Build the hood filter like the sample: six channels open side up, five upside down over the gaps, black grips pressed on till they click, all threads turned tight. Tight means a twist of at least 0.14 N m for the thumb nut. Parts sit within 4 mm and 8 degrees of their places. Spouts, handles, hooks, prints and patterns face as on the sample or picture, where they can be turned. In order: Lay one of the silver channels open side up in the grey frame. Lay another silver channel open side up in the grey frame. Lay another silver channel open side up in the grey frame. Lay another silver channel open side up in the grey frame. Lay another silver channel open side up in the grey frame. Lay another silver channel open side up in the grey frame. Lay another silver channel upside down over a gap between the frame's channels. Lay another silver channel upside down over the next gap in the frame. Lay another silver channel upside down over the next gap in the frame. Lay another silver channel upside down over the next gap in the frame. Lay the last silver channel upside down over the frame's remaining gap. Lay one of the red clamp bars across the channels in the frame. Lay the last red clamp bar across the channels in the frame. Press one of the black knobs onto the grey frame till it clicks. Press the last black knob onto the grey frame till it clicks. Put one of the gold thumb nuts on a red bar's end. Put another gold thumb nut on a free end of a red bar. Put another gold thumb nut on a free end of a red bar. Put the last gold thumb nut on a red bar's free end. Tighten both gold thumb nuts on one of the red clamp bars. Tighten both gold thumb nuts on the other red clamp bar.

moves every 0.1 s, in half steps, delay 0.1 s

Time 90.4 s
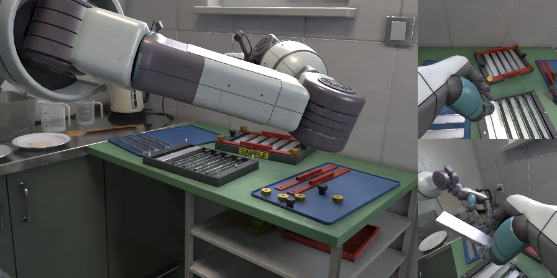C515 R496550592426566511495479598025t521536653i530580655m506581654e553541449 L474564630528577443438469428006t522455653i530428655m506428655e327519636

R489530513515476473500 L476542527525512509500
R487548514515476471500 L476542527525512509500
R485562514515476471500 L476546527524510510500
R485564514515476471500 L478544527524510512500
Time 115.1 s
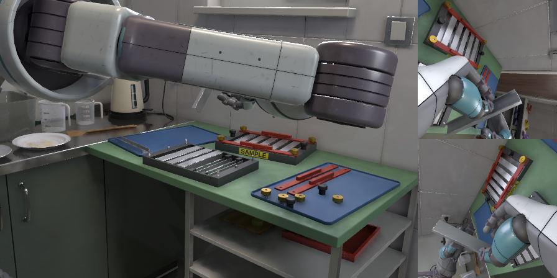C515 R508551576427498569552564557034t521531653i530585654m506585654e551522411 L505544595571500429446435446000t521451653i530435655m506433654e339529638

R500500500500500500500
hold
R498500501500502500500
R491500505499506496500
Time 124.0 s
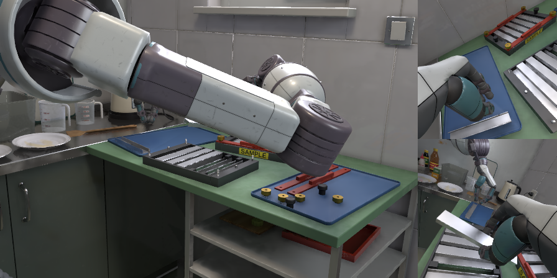C515 R506582586467594511438470573024t522535653i530580654m505579654e549555453 L444590632501598482427488433007t521455653i530428655m506428654e309518629

R495564504513474471500e494510516 L471546514521508509500
R499564502510480476500e494508510 L476544511517508508500
R499566502506488484500e493516504 L482542509512506505500
R500562500504494493500e490522501 L489538505509504504500
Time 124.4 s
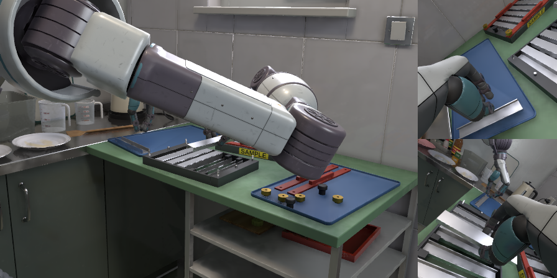C515 R506594587480597514425476561024t522535653i530580654m505579654e548556455 L439598635496600493424492436007t521455653i530428655m506428654e307519628

R500550500501498498500 L494530502
R502528499 L500518500
L500510500
R500504500
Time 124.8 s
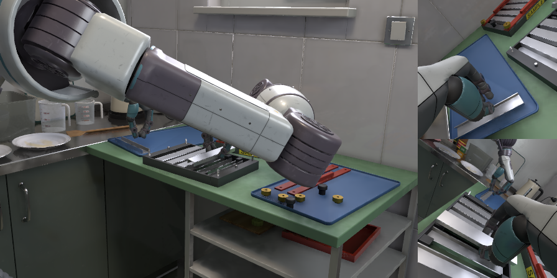C515 R506603587482597515423477560024t522535653i530580654m505579654e546560455 L438604636495600496423493436007t521455653i530428655m506428654e307520628

Rt499509498
hold
L500502500
R500502500506498500500 L500516500
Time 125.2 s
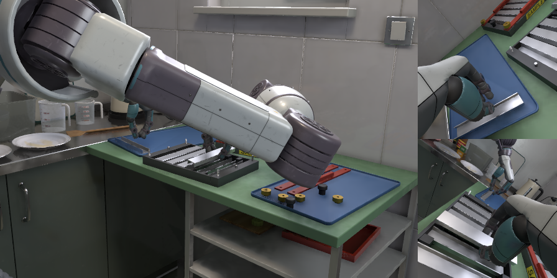C515 R506603587482597515424477560024t522535653i530580654m505580654e546560455 L438604636495600496423493436007t521455653i530428655m506428654e308521628

R500506500511496501500 L500530500
R500512500509496502500 L499534498
R498514501 L500530500
R496514499 L500522500
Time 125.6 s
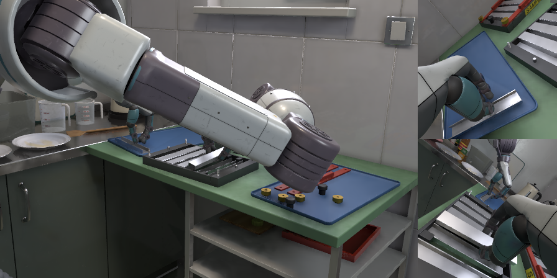C515 R506604587481596519422473557024t522535653i530580654m505580654e545562454 L438609636495600496423493436007t521455653i530428655m506428654e308522629

R497510497 L500518500
R499510498497500503500
R500516500493500506500
R499514502 L500500500
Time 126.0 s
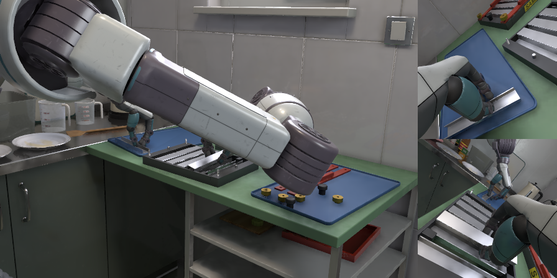C515 R505607587479596518423473557024t522535653i530580654m505580654e544564454 L438612636495600496423493436007t521455653i530428655m506428654e309524629

R501508504
hold
hold
hold
Rt499504499i500498500m500498499 Lt500497500i500505499m500503500
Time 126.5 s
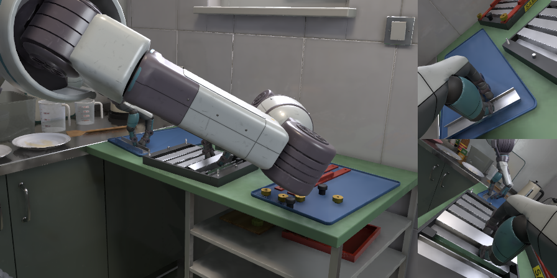C515 R505608588478596516423473558024t522535653i530580654m505580654e544565455 L438612636495600496423493436007t521455653i530428655m506428654e309524629

Rt501500500i500499500m500499500 Lt500496500i500506499m500505500
Rt500499500i500501500m500501500 Lt500496500i500506500
Lt500496500i500504500m500505500
Rt500499500i500502500m500502500 Lt501497499i500501499m500500499
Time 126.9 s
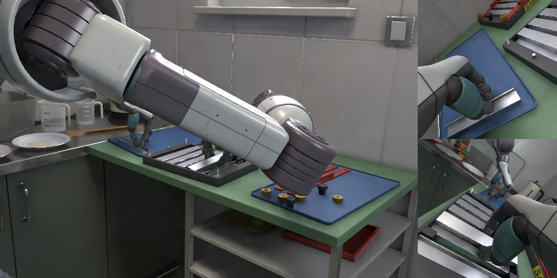C515 R505608588478596516423473558027t522533653i530580654m505580654e544565455 L438612636495600496423493436000t521453653i530432655m506432655e309524629

Lt502490496i499505497m500502498
Rt500498500i500502500m500502500 Lt502484494i499509496m500504497
Rm500503500 Lt502484494i499510496
Lm500505498
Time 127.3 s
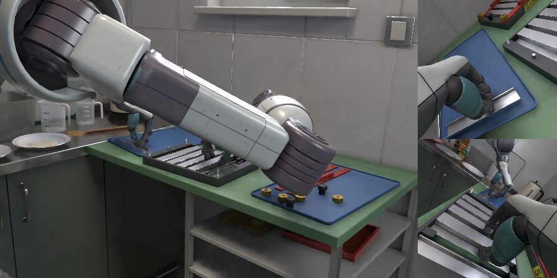C515 R505608588478596516423473558029t522533653i530582654m505582654e544565455 L438612636495600496423493436000t521451652i530433654m506432654e309524629

Ri500501500 Li500510496
R500490500 L500492500
R500470500 L500476500
R500444500499500502500e513474503 L500458500
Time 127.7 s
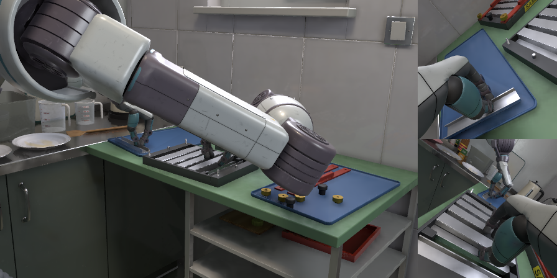C515 R505608588478596516423473558032t522532653i530584654m505584654e544564455 L438612636495600496423493436000t521450652i530433654m506432654e309523629

R499422498497502505500i500501500m501501500e518464503 L499442498
R501410498494508510500e518462499 L503434497496500501500
R503404497488516518500 L509426495493498498500
R505406496484522525500 L516426491488494495500e501476502
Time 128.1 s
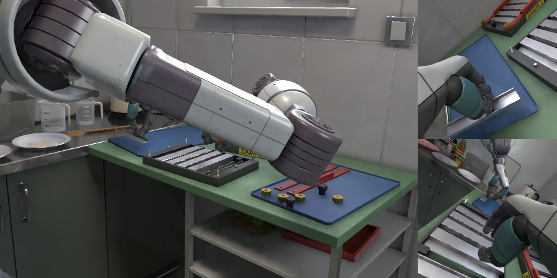C515 R505594587475596515425471560033t522531653i530585654m506585654e547558455 L438601636495600495423493436000t521450652i530434654m506432654e307520628

R505406496485524529500 L524424489483492492500e507476504
R507408496485524529500 L532424487479490491500
R507408494483524530500 L535426484475488491500
R505406496483524530500e511470489 L538424481472488489500
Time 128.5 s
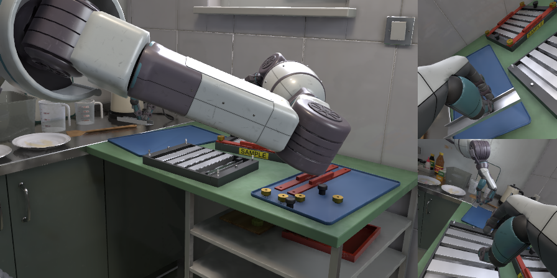C515 R506575586460591510442467574034t522531653i530585654m506585655e549553453 L443586633500599485426490433000t521450652i530434654m506432654e308516629

R505408495483522530500e513466486 L538426481472488489500
R507416494485524529500e511468480 L538426481472488489500
R507434494485524529500 L536428482472488489500
R505460495483524530500 L538426481473488487500
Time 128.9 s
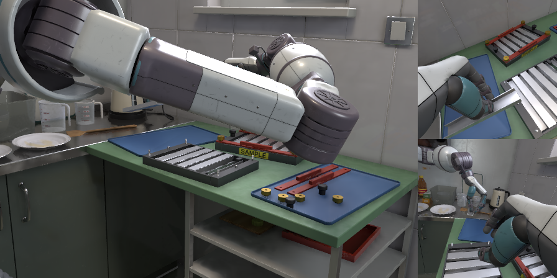C515 R506556585444583507462466586034t522531653i530585654m506585655e552546450 L451571628509594467431482430000t521450652i530434654m506432654e311514631

R505486495483524530500 L538426481473486487500
R504502493483524530500 L538428481471486487500
R504506493485524529500 L538432479472488489500e515488508
R506504492485524529500 L538438479472488489500
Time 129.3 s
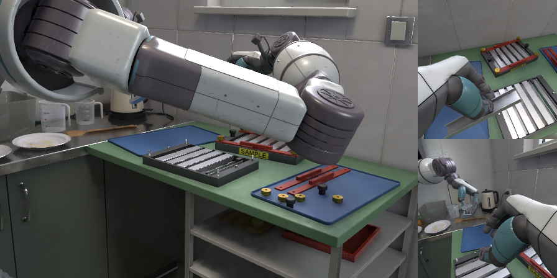C515 R507550584428569509486473595034t522531653i530585654m506585655e552546443 L460554623523583449437473428000t521450652i530434654m506432654e315512633

R504504493485524529500 L538444479474488489500
R504504493483524528500 L536462480471486487500
R504504493483524528500e499490461 L536480482471486487500
R502504491483524530500 L536498480471488487500
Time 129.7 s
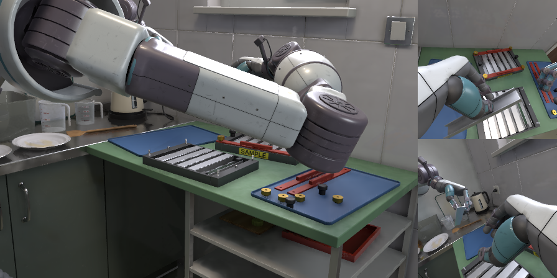C515 R507550583419557514504482598034t522531653i530585654m506585655e551547438 L467544619532572439440466428000t521450652i530434654m506432654e318511634

R504504491485524529500 L538506479473488487500t501486495m501505498
R502506491485524527500 L538506479473488487500
R504504491485524527500 L538506479472486489500
R502504491483524530500 L538504479472486489500
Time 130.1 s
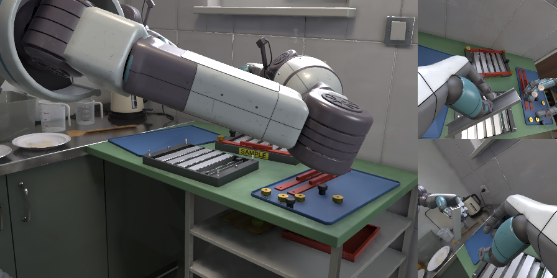C515 R507551581412542522523496597034t522531653i530585654m506585655e551545430 L475543614544556430443457430000t521451652i530434654m506432654e321514635

R502504491483524530500 L537506477474486489500e514512504
R502504491485524527500 L537504477473488487500e516512504
R501504489485524527500 L537504477473488487500
R501502489483524528500e502466468 L537506477471486487500
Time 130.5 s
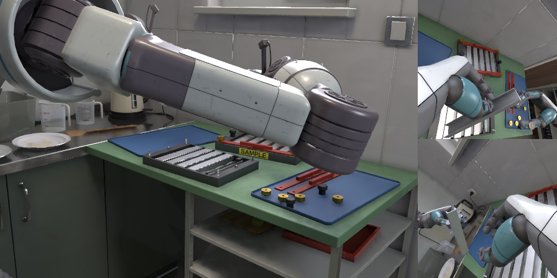C515 R507551580410528533538513592034t522531653i530585654m506585655e550542423 L483544610554539425445449434000t521451652i530434654m506432654e324517636

R499504490483524530500e502462470 L537506475472486489500
R502504491483524528500 L539506475472486489500
R500504492483524528500 L539504475473488487500
R501502489483524528500 L539506475476488488500
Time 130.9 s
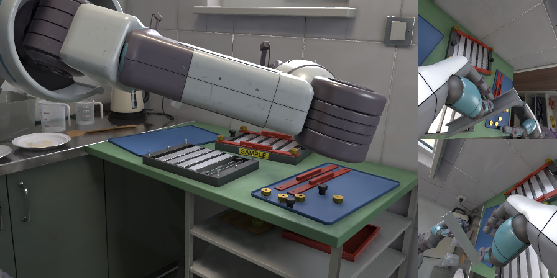C515 R508551579412514546548532582034t522531653i530585654m506585655e551535417 L491544605563519425447441440000t521451652i530434654m506432654e328521637

R499504490485524529500 L536504473478490489500
R499502490485524529500 L536504471483492492500
R497502490483524528500 L533504470488494495500
R500500492484522525500 L528502475493496498500e531506506
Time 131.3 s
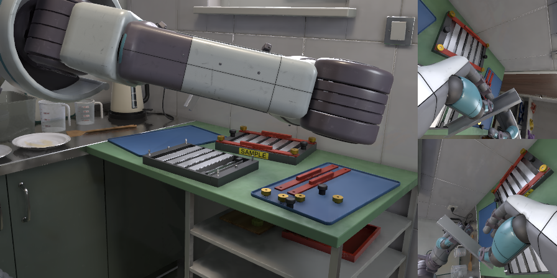C515 R508551577420502561552553567034t522531653i530585654m506585655e551525413 L500544599570502428446436446000t521451652i530434654m506432654e335527638

R498500494487518520500 L523500479
R499502496492512515500 L515500486
hold
hold
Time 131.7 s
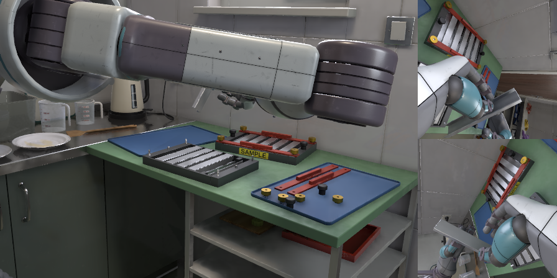C515 R508551576427498569552564557034t522531653i530585654m506585655e551522411 L504544595570500429446435446000t521451652i530434654m506432654e339528638

hold
R491500513501496496500
R484500523502496493500
R478500527
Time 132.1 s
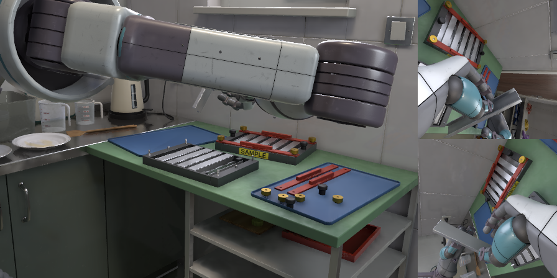C515 R508551577427498569552564557034t522531653i530585654m506585655e551522412 L504544595571500429446435446000t521451652i530434654m506432654e339528639

R481500522e507504525
R482500517e506504521
R483498515e504508522
R486500510499500498500e502512514
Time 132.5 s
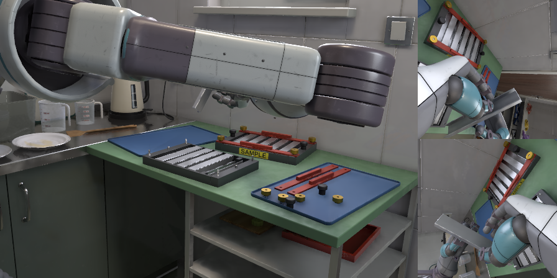C515 R503551582426499568553562558034t522531653i530585654m506585655e553523418 L504544595571500429446435446000t521451652i530434654m506432654e339528639

R492500508e501508512 L502500499
Re501502504
hold
R500500500
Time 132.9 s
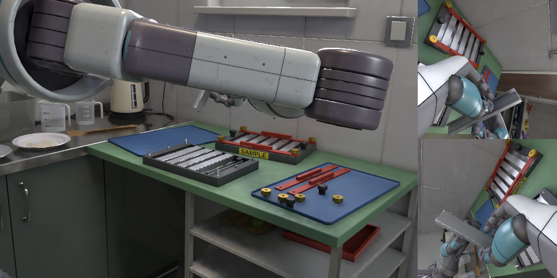C515 R502551583426500568553562558034t522531653i530585654m506585655e553525420 L505544595571500429446435446000t521451652i530434654m506432654e339528639

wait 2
Rt500503500i500498500m500496500
Rt500504500i500497500m500495500
Rm500495500
Rt500499500i500497500m500497500
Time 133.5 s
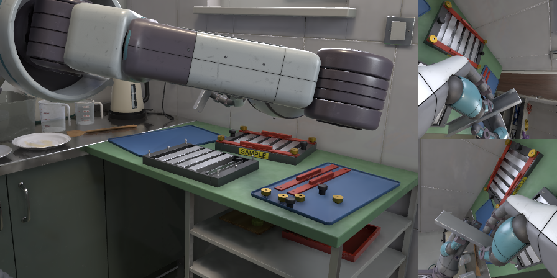C515 R502551583426499568553562558029t522533653i530583654m506582655e553525420 L505544595571500429446435446000t521450652i530434654m506432654e339528639

Rt500499500i500501500m500499500
Rt500504499i500499500m500499499
Rt500509498i500497499m500498499
Rt500511498i500495499m500497499
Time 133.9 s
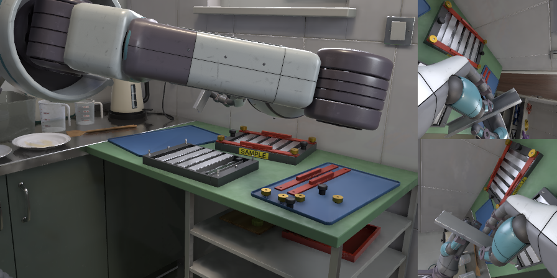C515 R502551583426499568553562558027t522534653i530582654m506581654e553525420 L505544595571500429446435446000t521450652i530434654m506432654e339528639

Rm500496499 Lm500506497
Ri500496499
Rm500495498
hold
Rt501509498
hold
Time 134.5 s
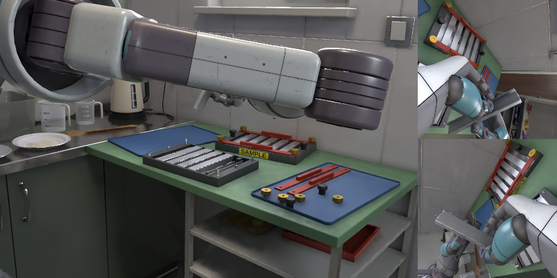C515 R501551583426499568553562558025t521535653i530580654m506580654e553525420 L505544595571500429446435446000t521451652i530434654m506432654e339528639

Re498514499
Re495524497
Re495530495
R500500500e495524497
Re497516497
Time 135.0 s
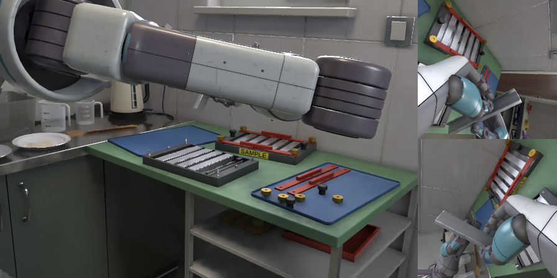C515 R502551583426500568553562558025t521535653i530580654m506580654e553529420 L505544595571500429446435446000t521450652i530434654m506432654e339528639

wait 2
Lt502487496
Lt501494498i500505498m500503498
Lt500500499i500499500m500499500
Lt500501500
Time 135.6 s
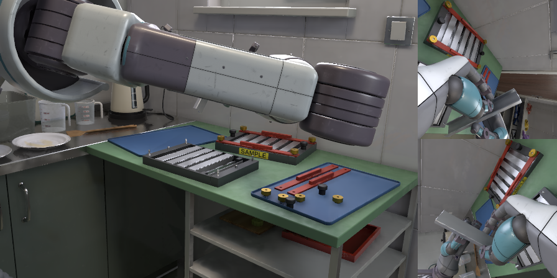C515 R501551583426499568553562558025t522535653i530580654m506580654e552531419 L505544595571500429446435446000t521451653i530434654m506432654e339528639

Li500499500m500499500
Lt500501500i500499500m500499500
Lt500501500i500499500m500499500
R507500494 L493500506m500499500
R517500485 L485500514
R523500479501496498500 L475498523504502499500
